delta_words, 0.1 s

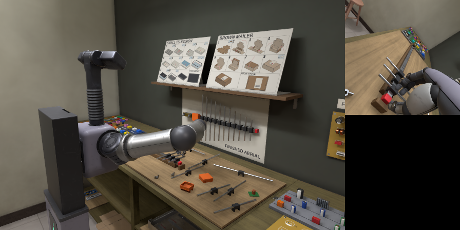R 44 462 1147, -6 99 8, -58 -10 81, 21, tips 12 22 105, 20 55 106, 5 56 106, -8 33 56. Base. Camera 572, 0 22 98, 100 0 0

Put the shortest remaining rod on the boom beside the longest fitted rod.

R right 43 near 70 tipnear 1 cw 1 tipright 1 close 1t500500500i500500500r500500500 B500500500
